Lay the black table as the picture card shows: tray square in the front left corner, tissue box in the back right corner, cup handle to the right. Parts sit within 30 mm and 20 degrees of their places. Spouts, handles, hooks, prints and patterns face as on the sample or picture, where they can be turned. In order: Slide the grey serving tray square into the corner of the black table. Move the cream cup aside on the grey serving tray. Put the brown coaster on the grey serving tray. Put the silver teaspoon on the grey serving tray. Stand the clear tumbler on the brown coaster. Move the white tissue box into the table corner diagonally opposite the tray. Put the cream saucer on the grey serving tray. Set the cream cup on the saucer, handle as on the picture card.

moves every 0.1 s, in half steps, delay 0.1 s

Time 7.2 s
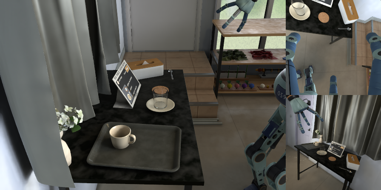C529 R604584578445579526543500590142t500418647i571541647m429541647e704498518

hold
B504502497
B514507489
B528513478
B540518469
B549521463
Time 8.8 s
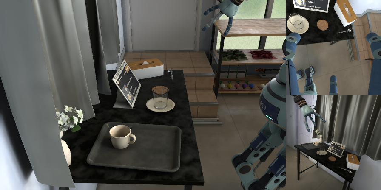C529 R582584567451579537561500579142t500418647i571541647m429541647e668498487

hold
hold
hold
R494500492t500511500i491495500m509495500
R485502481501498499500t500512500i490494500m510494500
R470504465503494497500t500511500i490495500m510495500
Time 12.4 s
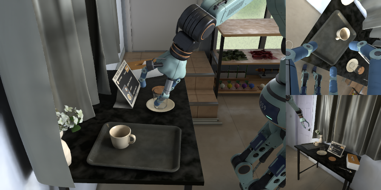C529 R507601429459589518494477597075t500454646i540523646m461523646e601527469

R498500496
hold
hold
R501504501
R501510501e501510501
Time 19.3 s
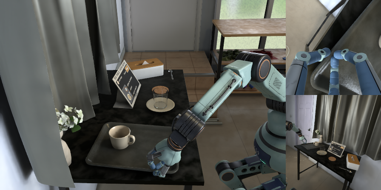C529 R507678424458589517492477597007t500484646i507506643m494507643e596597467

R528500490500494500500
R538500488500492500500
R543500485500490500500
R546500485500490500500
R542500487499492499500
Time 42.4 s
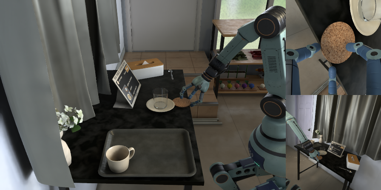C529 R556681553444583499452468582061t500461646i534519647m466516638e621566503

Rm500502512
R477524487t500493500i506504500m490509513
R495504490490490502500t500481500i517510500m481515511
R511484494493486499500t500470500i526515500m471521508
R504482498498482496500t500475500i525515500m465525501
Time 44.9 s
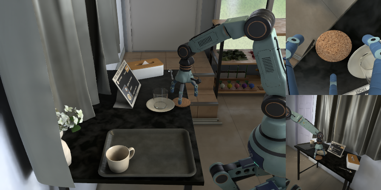C529 R547673551497600499403496478132t500426647i564537647m436537647e613569507

R499498499503490494500
R497500500500494497500
hold
hold
hold
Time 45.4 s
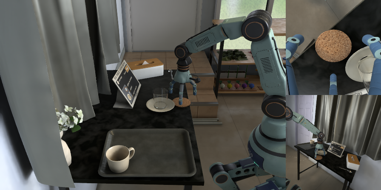C529 R547673551500600500404500471132t500426647i564537647m436537647e611570508

R500508500t500506500i496497500m505497500
R499520501t500512500i490494500m510494500
R499530501m510494500
R499534501t500508500i492495500m504498500
R500530500t500505500i497498500m504498500
R499522501t500495500i498499500m504498500
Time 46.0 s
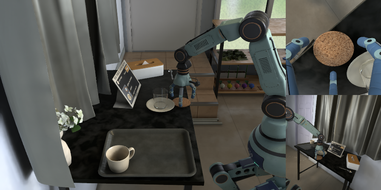C529 R547678551500600500404500471110t500437647i554531647m445531647e608571509

R502512507501500501500t500499500i492496500m510494500
R508506515t500501500i499500500m501499500
R514504529t500505500i494497500m505497500
R519504541t500503500i499500500m497501500
R522504550i499499500m497501500
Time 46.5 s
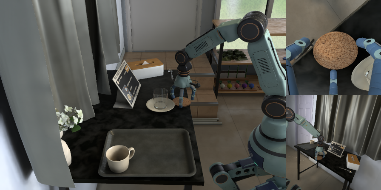C529 R548681554499600500404499471104t500439647i553531646m451529646e607572511

R521504551m496502500
R518504540m496501501
R511504526
R506504514
Rm499498500
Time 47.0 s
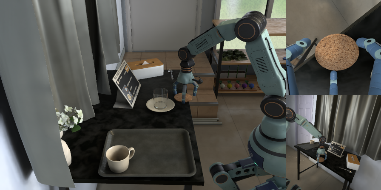C529 R553681565499600500404499471106t500440647i553531646m447532647e607572514

Ri498498501
hold
Ri497498501m500498500
R506504503m501498500
R510504504
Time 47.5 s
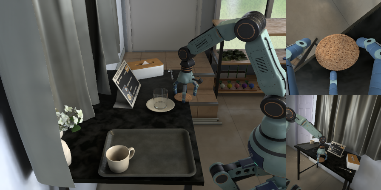C529 R553681566499600500404499471106t500440647i553531646m446531647e607572515

R513504504i497497501
R511502502i497496501m502498500
R507496501501504499500i497496501
R504490501501506501500i497496501
R506486500500514506500i499499500m501500500
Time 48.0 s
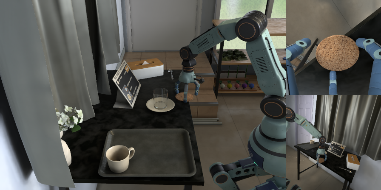C529 R555681566499600500404499472104t500440647i552529647m447529646e608572514

R507484498500522508500i501501499m500501500
R507484498499528513500
R508488500498532514500
R508490500498534514500i501501500
R508492500495532514500
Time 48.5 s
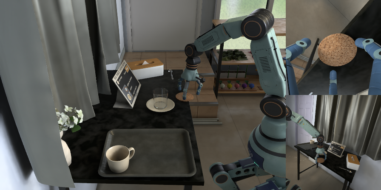C529 R557677566490600501401490493103t500440647i551529646m448530646e613569511

R510492498494532516500
R510494498494534516500
R510494498492534515500
R508496500492532515500
R508496500492532515500
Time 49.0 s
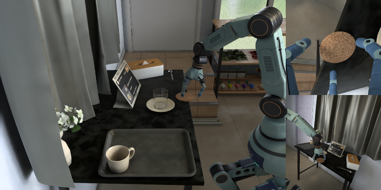C529 R559675566476597501406477525104t500440647i552530647m448530646e618567507

R507496498491532516500
R508496497489532515500
R508496500489532515500
R508498500488530516500
R510498498485530516500
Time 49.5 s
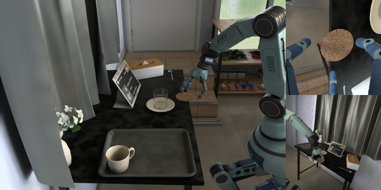C529 R560674565463593502422468554104t500440647i552530647m448530646e622566503

R508498500485530516500
R508498500487530515500
R508498500484530515500
R508498500484528515500
R507498498485524514500
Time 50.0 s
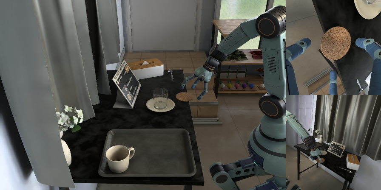C529 R563673565450587503446467578104t500440647i552530647m448530646e624565501

R507500498486522512500
R504500498490514508500
R503500500493508505500
hold
hold
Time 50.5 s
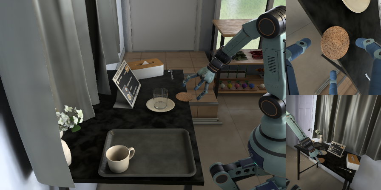C529 R564673565443582503463471588104t500440647i552530647m448530646e624565500

R500512500t500506500i495497500m506497500
R500524500t500512500i490494500m511494500
R500538500i490494500m511494500
R499546501t500508500i490494500m511494500
R490542502t500504500i489494500m510494500
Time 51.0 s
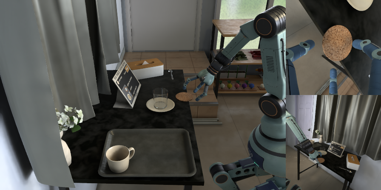C529 R564677565443582503463472589085t500449647i545525647m456525646e622566504

R479530503t500503500i496498500m504498500
R473516500t500504500i495498500m504498500
R476504500t500505500i497499500m502499500
R484498499t500505500i497498500
Rt500505500
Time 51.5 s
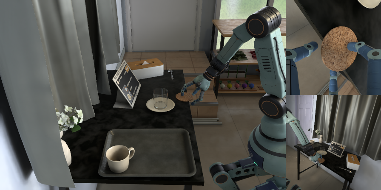C529 R559684565443582503463472589068t500456647i536521647m465520646e617568510

Rt500504499i495497499m505497499
Rt500501500i499500500m501500500
Rt500506500i495497500m504497500
R503494500t500512500i490494500m510494500
R506484500500502500500t500512500i490494500m510494500
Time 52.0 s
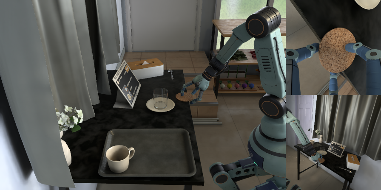C529 R558684565443582503463472589059t500461647i532519647m468519646e617568510

R504472501t500512500i490494500m510494500
R500462500t500512500i490494500m510494500
R494456500t500507500i495497500m505497500
R487454499t500504498i494497498m505497498
R480458501t500504500i496498500m504498500
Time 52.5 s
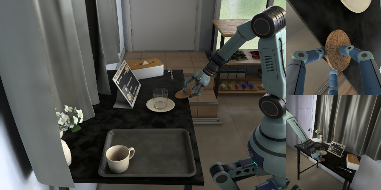C529 R558676565443582504464471589025t500480647i518510647m482510647e621566504

R477466501t500502499i497498499m503499499
R479476500t500505499i495497498m505497498
R484484499t500501500i499499500m502499500
R492492500t500501500i498499500m502499500
Rt500503499i495497498m504498498
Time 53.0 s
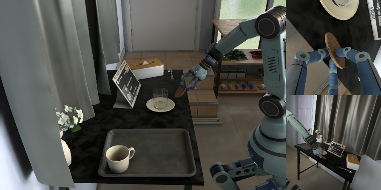C529 R553668565443582504464471589014t500485645i513507645m487508645e623565501

Rt500500501i500500501m499500500
Rt500503499i497498498m503498499
Rt500505497i493496496m507496497
Rt500507497i491495495m509495496
hold
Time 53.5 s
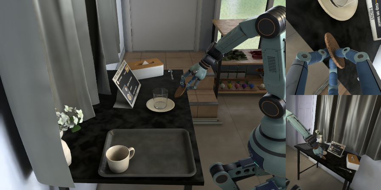C529 R553668565443582503464471589010t500486645i511506645m489506644e623565501

Rm506499498
Ri492495496
hold
Ri491494496m506500498
hold
R500490500t500504498
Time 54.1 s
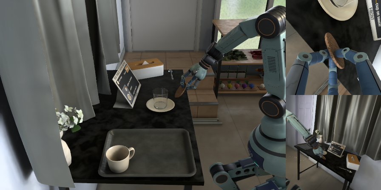C529 R553668565443582503464471589006t500489645i510506645m491504644e623565501

R499476499
R497454497
R496432496i491494494m506501497
R488414489i491493494
R479404481
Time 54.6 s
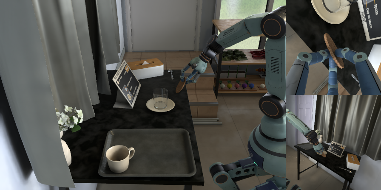C529 R552656565443582504464471589006t500489644i510506645m491504644e627565497

R463408469
R450422457m506502498
R433446445
R423466439
R419484435
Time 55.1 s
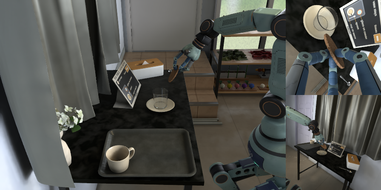C529 R538636554443582504464471589006t500489644i510506645m491504644e633564491

R417494431
R420500428
R424504426
R427504423i491493494
R429504420t500504499
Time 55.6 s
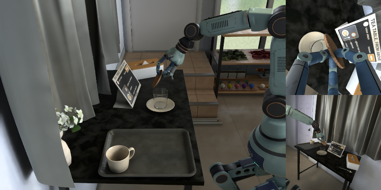C529 R516635536443582504464471589006t500489644i510506645m491504644e630564497

R433502418m506502499
R438502414
R442502412t500504497i492496495m506497497
R443504408
R447502406t500504498
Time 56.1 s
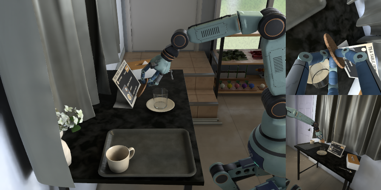C529 R498635513443582504464471589006t500489645i511506645m491504644e620566500

R451502405m506499497
R457502405i492495496
R460504402
R461512403m506500498
R462524404499500499500t500505498i491494495
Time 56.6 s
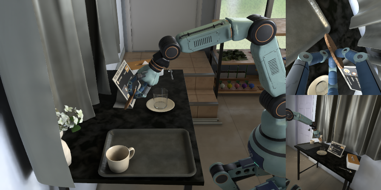C529 R485636487443582504464471589005t500489645i510506645m491503644e608571497

R467546414
R472566426499500501500m507500497
R479582446t500504498i491493495
R485590463
R492582479
